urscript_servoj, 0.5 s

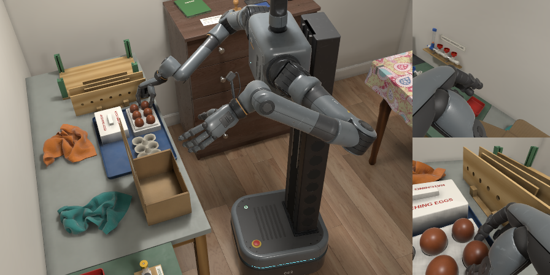R joints 10 63 -42 104 14 -42 107, 578 -307 59, 24 40 -88, 79 -61 -6, 22, tips 17 19 124, 26 70 125, 6 45 63, -14 43 57. L joints -48 63 76 132 -99 60 -96, 418 395 486, 68 -45 -57, -56 -83 -1, 96, tips 17 13 122, 29 -106 123, 6 -107 125, -18 -107 121. Torso joints 765. Base. Camera 496 1480 1456, -8 -73 -68, -98 16 -6
servoj([0.1693, 1.0975, -0.7335, 1.8232, 0.2494, -0.7394, 1.8717]) # right
rq_move(198) # right
set_thumb([0.017, 0.019, 0.124]) # right
set_index([0.026, 0.070, 0.125]) # right
set_middle([0.006, 0.045, 0.063]) # right
set_ring([-0.014, 0.043, 0.057]) # right
servoj([-0.8345, 1.1075, 1.3267, 2.2961, -1.7245, 1.0461, -1.6673]) # left
rq_move(0) # left
set_thumb([0.017, 0.013, 0.122]) # left
set_index([0.029, -0.106, 0.123]) # left
set_middle([0.006, -0.107, 0.125]) # left
set_ring([-0.018, -0.107, 0.121]) # left
set_torso([0.765])
set_base([0.000, 0.000, 0.0000])

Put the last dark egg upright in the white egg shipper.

servoj([0.1681, 1.0979, -0.7331, 1.8248, 0.2493, -0.7405, 1.8725]) # right
rq_move(193) # right
set_thumb([0.017, 0.018, 0.124]) # right
set_index([0.026, 0.071, 0.125]) # right
set_middle([0.006, 0.044, 0.064]) # right
set_ring([-0.013, 0.043, 0.057]) # right
servoj([-0.8346, 1.1065, 1.3271, 2.2966, -1.7241, 1.0462, -1.6677]) # left
set_base([0.000, 0.000, 0.0002])
